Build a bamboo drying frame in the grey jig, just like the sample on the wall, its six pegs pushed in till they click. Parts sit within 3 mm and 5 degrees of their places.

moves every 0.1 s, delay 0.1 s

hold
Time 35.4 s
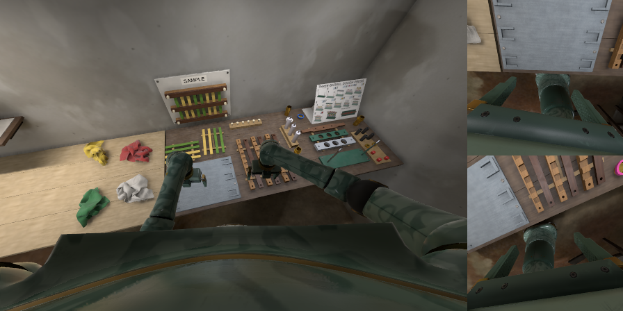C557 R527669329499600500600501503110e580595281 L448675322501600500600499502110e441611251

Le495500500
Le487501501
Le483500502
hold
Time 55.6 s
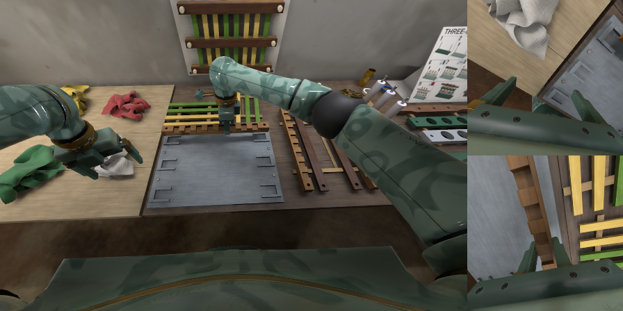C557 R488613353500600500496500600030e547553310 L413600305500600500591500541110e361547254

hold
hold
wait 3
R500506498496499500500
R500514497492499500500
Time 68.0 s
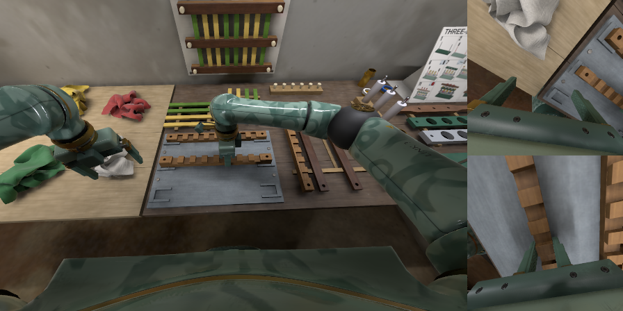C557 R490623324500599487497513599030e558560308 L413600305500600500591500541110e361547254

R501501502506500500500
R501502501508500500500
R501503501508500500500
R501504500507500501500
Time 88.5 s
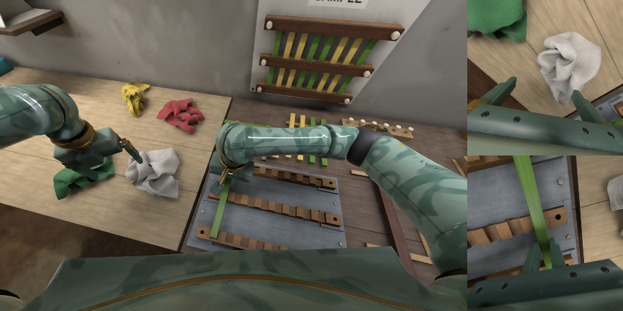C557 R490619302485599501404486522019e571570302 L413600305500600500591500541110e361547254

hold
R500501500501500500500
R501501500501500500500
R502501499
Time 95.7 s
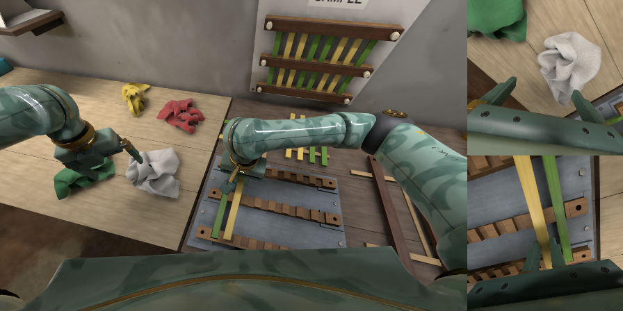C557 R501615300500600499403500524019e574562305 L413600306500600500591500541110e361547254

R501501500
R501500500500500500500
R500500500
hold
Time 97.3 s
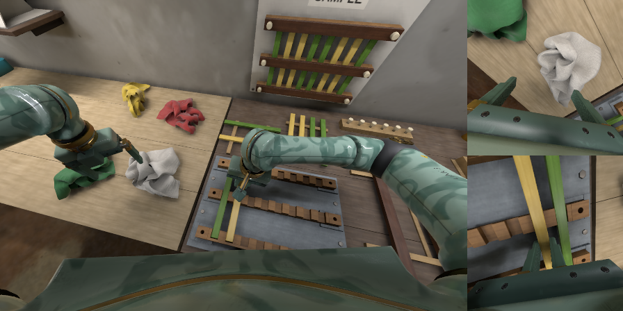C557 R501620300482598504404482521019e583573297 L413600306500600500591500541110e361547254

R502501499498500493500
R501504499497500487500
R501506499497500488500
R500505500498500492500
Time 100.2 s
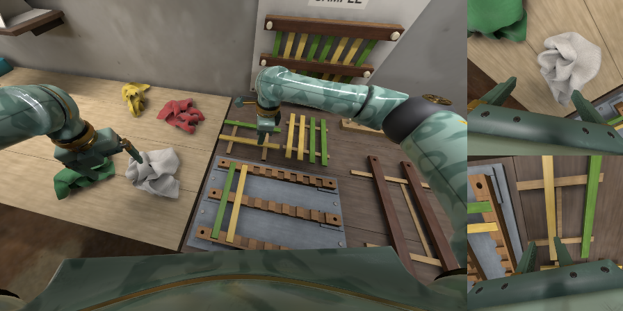C557 R520612343499600500513500599035e583553305 L413600305500600500591500541110e361547254

R502509504500505499500
R501505501
hold
hold
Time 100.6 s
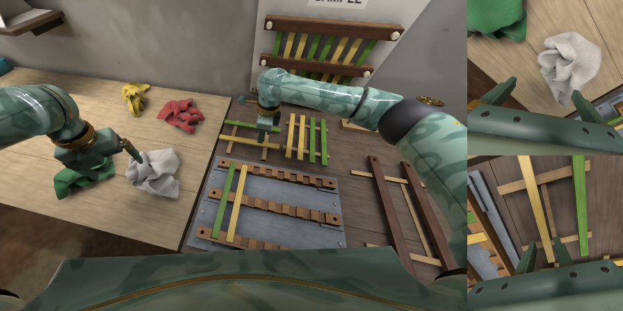C557 R521616346500600500523500597035e581554305 L413600305500600500591500541110e361547254

hold
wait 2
R500509499
R500518499501500501500
R500522499
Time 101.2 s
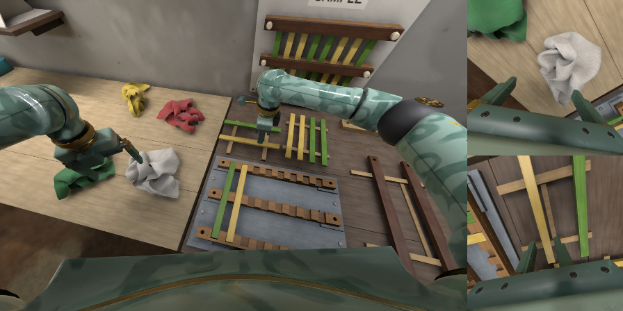C557 R521616346500600501523499597035e581555305 L413600306500600500591500541110e361547254

R500520500
R500514500
R500507499
R500502499
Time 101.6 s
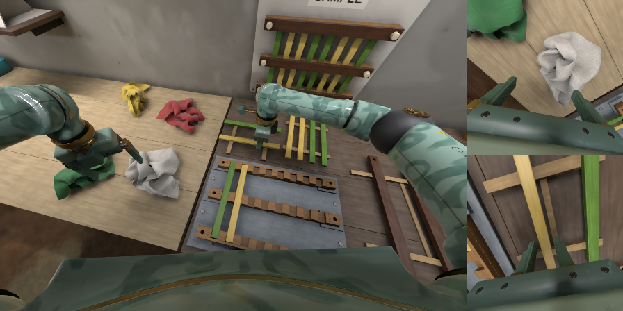C557 R521625346499600501523499597035e580560304 L413600305500600500591500541110e361547254

hold
hold
R500500500500500500465
hold
hold
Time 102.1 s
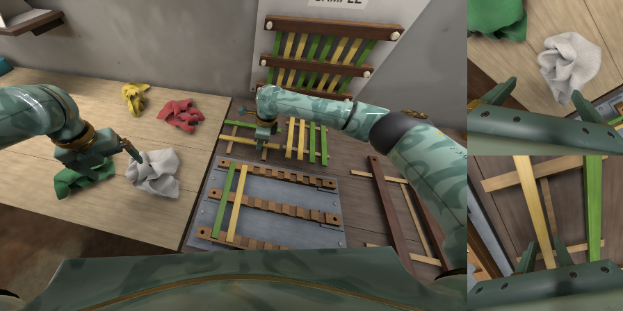C557 R521626346499600501523499597030e580561304 L413600306500600500591500541110e361547254

hold
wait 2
R500491499
R500480498500498500500
R499468493500493500500
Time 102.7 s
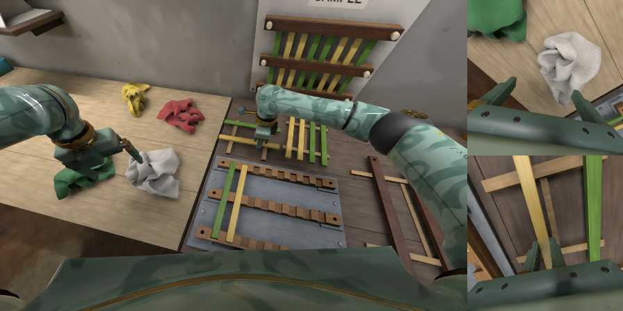C557 R521625346499600501523499597019e581560304 L413600305500600500591500541110e361547254

R497461484500485500500
R494472472499474500500
R492489462499465499500
R492499458499462499500
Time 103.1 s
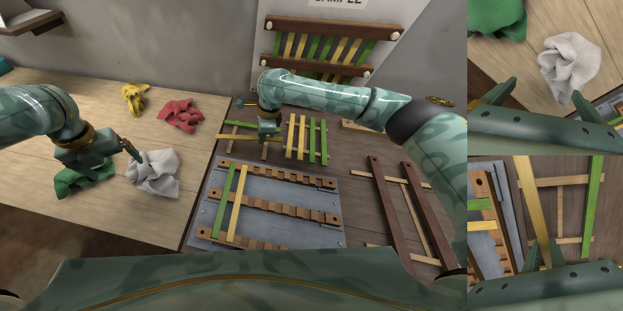C557 R519612339499600501500499600019e585553304 L413600306500600500591500541110e361547254

R492501457499461500500
R492502456499461500500
R492502457500461500500
R491501458500461500500
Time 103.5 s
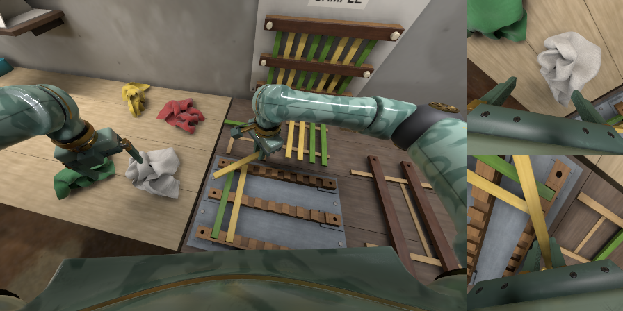C557 R516612321499600500445499584019e587556303 L413600305500600500591500541110e361547254

R491501459500462500500e495511498
R493501463499466499500e494511499
R494502469499472499500
R496507478499481500500
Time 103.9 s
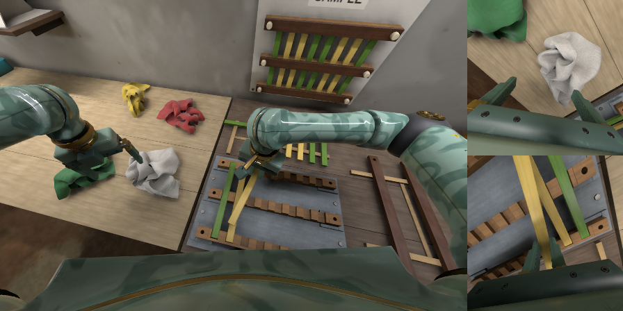C557 R512612304499600500409499542019e586560302 L413600306500600500591500541110e361547254

R497511487500489500500
R499509494500495500500
R500505498
hold
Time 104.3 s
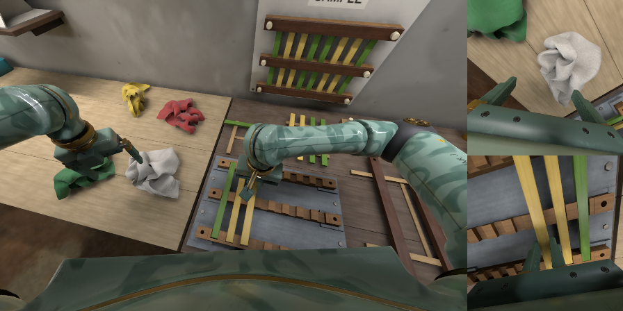C557 R511616297500600500403500523019e584564301 L413600305500600500591500541110e361547254

R500500500
hold
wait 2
R500504499500499507500
R499507499501499513500
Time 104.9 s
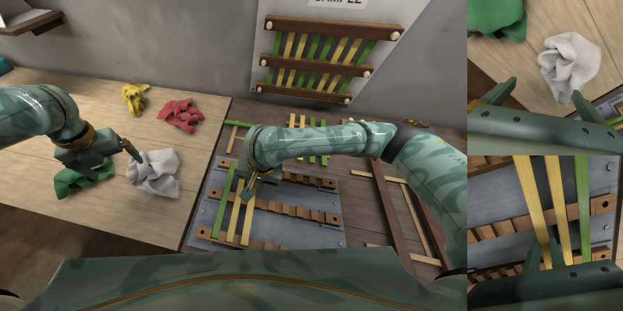C557 R511617297499600500403500523019e584564301 L413600306500600500591500541110e361547254

R500507499502500513500
R501505500502500509500
R500503501
R500501502501500501500
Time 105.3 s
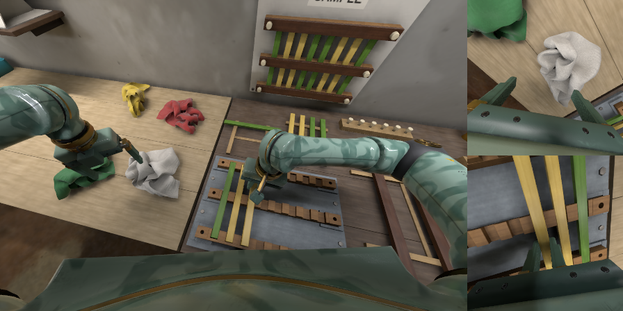C557 R511619297483599501404483522019e593571293 L413600306500600500591500541110e361547254

R500501500501501500500
R501501499502500500500
R502500499
R503500499500500498500
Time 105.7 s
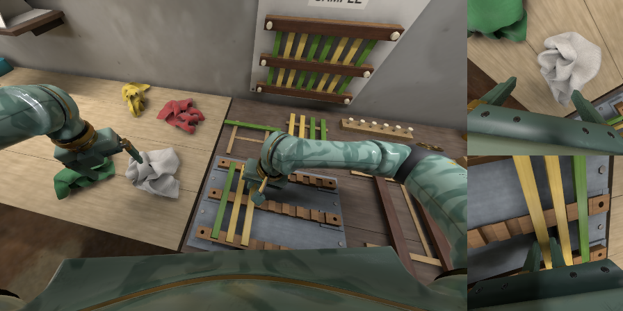C557 R511620297482598503404482522019e593572292 L413600306500600500591500541110e361547254

R502502499498500493500
R502504499497500488500
R501506499497500488500
R501506499498500492500
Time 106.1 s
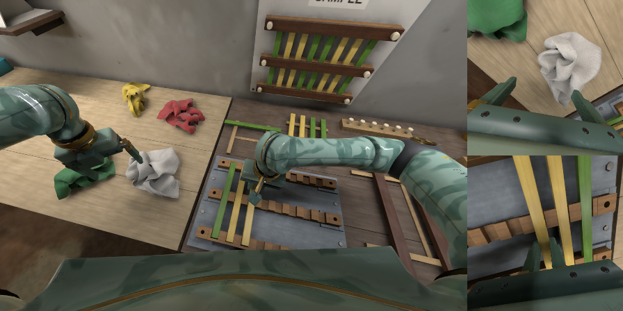C557 R512621297491600501403491522019e589570296 L413600306500600500591500541110e361547254

R501503499500500496500
hold
hold
R501500500500500500513
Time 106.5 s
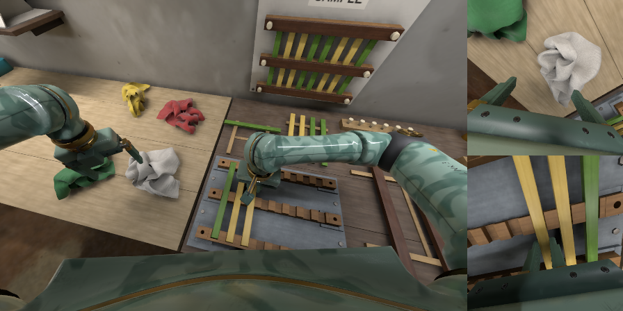C557 R511622297499600499402499522019e585569298 L413600305500600500591500541110e361547254

hold
hold
hold
hold
hold
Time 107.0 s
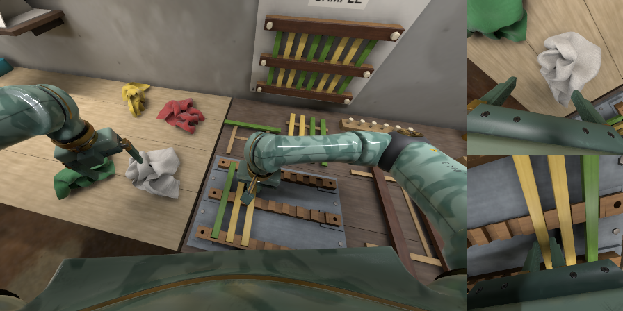C557 R511622297499600499402499522021e585569298 L413600306500600500591500541110e361547254

hold
hold
R500498499
R500492499
R500482501500501500500
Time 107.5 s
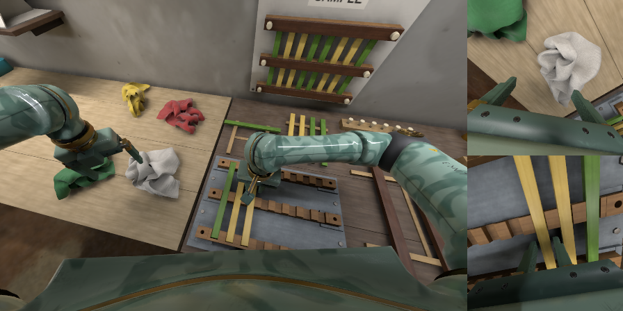C557 R512622297499600499402499522032e585569298 L413600305500600500591500541110e361547254

R501469510500507500500e500479510
R504463522500514500500
R508475539500525500500
R511492554500534500500
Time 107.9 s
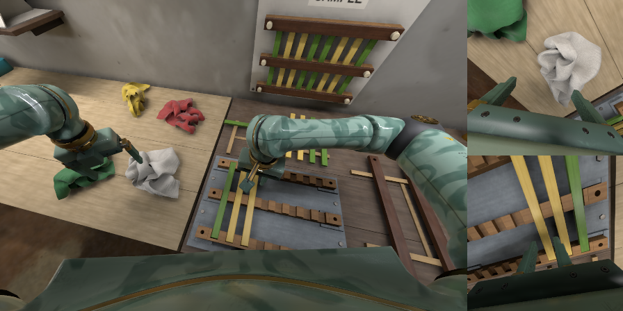C557 R512613300499600500404499529032e586560302 L413600305500600500591500541110e361547254

R513501560500539500500
R513502562500540500503
R513503561500540500500
R513504560501539500500
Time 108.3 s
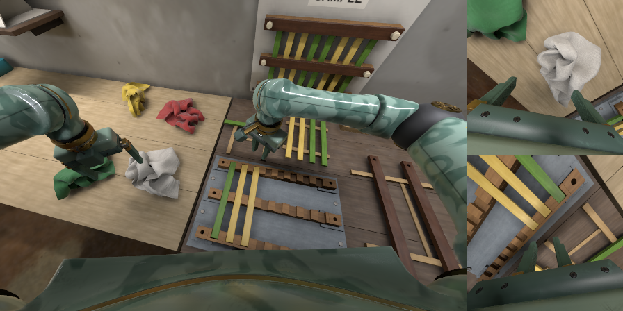C557 R517609327499600500436500577035e587555303 L413600305500600500591500541110e361547254

R513504561501539500500
R512503559501538500500
R511503553501534500500
R509504544502529500500
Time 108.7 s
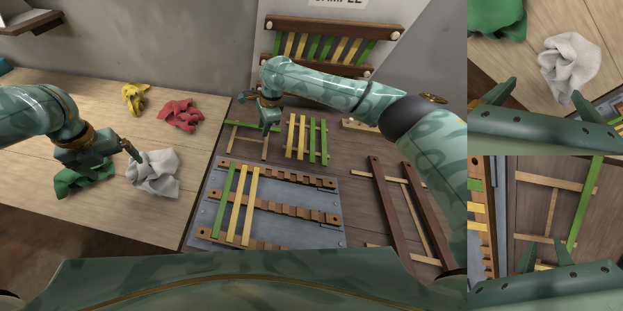C557 R523610353499600499489501599035e579552307 L413600305500600500591500541110e361547254

R506508530502520500500
R504512518501512499500
R502511508
R500507502501501500500
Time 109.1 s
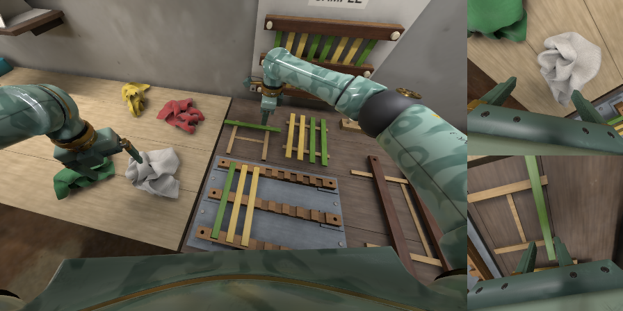C557 R526613367499600500521500598035e570552309 L413600305500600500591500541110e361547254

hold
hold
hold
hold
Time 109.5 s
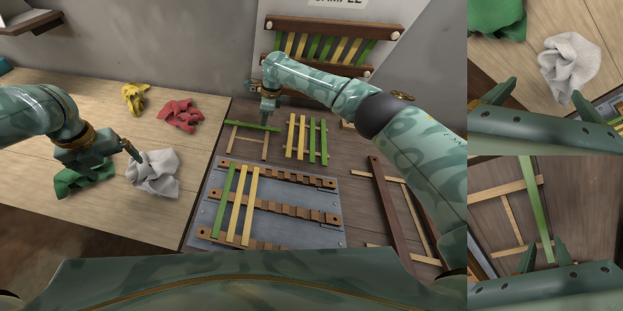C557 R526615368499600501522499597035e569553309 L413600305500600500591500541110e361547254

hold
R500509499
R500518499
R500522500
R500521500
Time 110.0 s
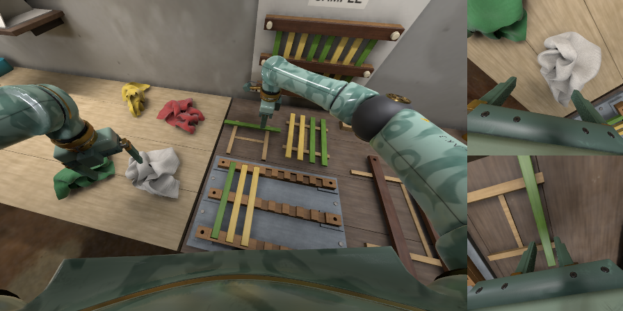C557 R526619367499600501522499598035e569555309 L413600305500600500591500541110e361547254

R500514499
R500507499
R500502500
hold
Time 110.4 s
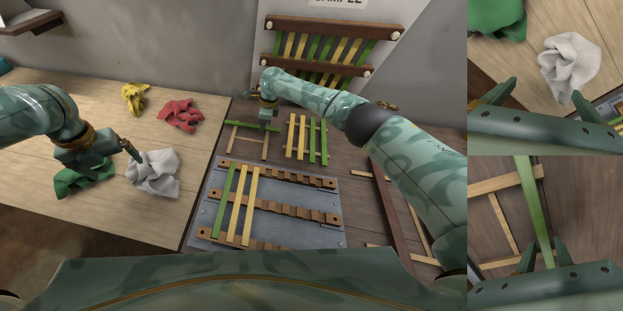C557 R526626367499600501522499598035e567559308 L413600305500600500591500541110e361547254

hold
R500499499500500500465
hold
hold
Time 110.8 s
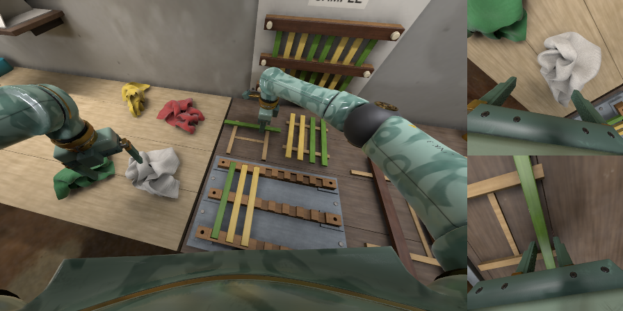C557 R526626367499600501522499598020e567559308 L413600305500600500591500541110e361547254

R500500500
hold
hold
R500492500
R500482500
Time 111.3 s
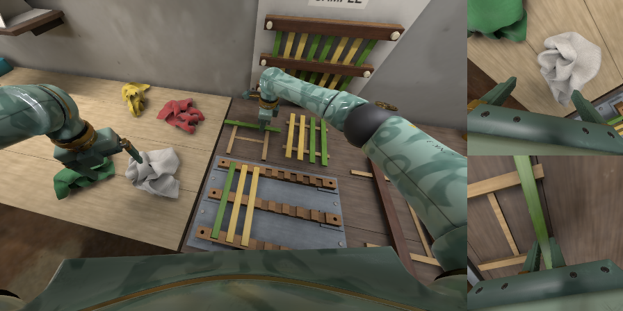C557 R526626367499600501522499598019e566559308 L413600305500600500591500541110e361547254

R500471500
R500465499
R500468499
R500476499
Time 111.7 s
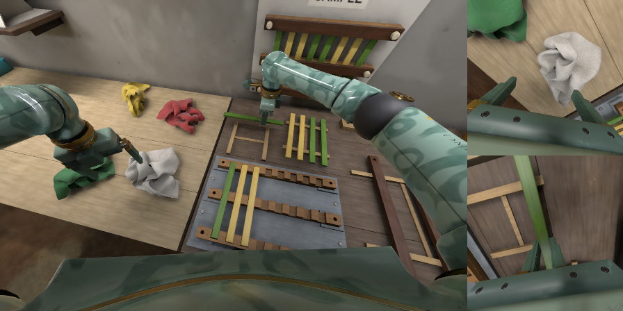C557 R525613368499600501522499598019e569554309 L413600305500600500591500541110e361547254

R500486500
R500494500
hold
R500499499
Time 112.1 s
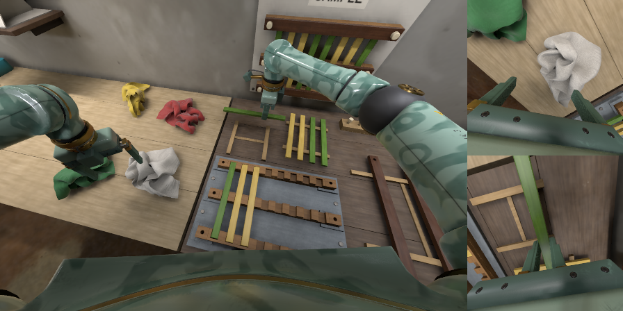C557 R526608368499600501522499597019e570550309 L413600305500600500591500541110e361547254

R500499499
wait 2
B494495501
B484487501
B473479502
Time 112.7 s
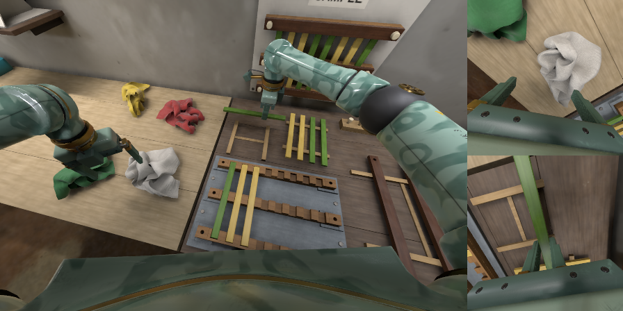C557 R526608367500600501522499598019e571550309 L413600305500600500591500541110e362547253

B466473503
B463470504
B464471503
B468475503
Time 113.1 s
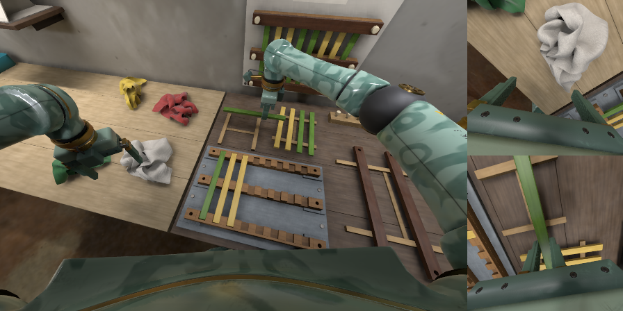C557 R525608368499600501522499598019e570550310 L413600306500600500591500541110e361547254

B477482502
B488490501
hold
hold
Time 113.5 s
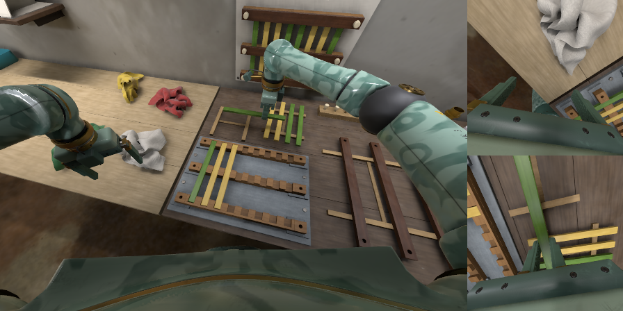C557 R525608368499600501522499598019e570551310 L413600306500600501591500541110e361547255

hold
hold
hold
hold
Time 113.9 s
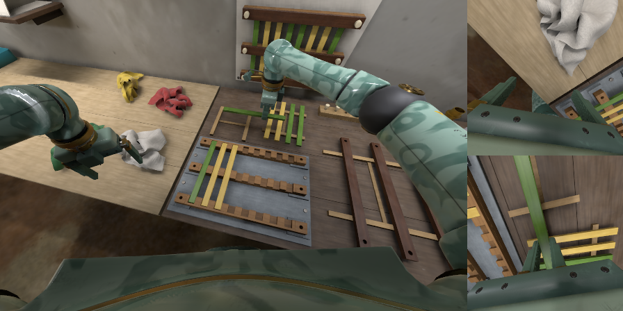C557 R525608367500600501522499598019e570550310 L413600305500600500591500541110e361547254

R499500499500501500500
R497499493500504500500
R495500484500509500500
R489501471500518500500
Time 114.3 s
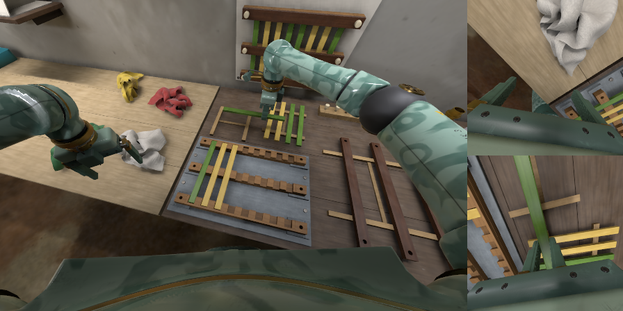C557 R525608366500600501525499597019e571550309 L413600305500600500591500541110e361547254

R484502459500527500500
R480502450500532501500
R478502445499535501500
R478503444498536501500
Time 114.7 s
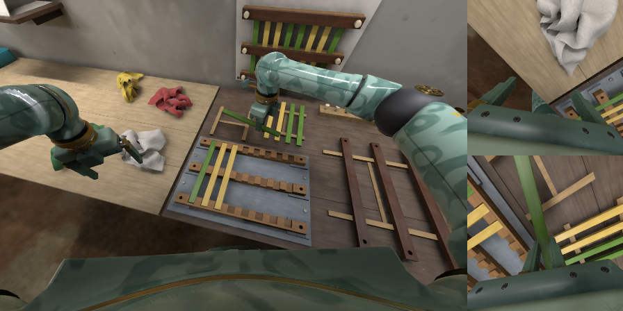C557 R519609350500600502558498582019e578550307 L413600305500600500591500541110e361547254

R478503444499536501500
R477503443499536500500
R477502443499536500500
R478502444499536501500
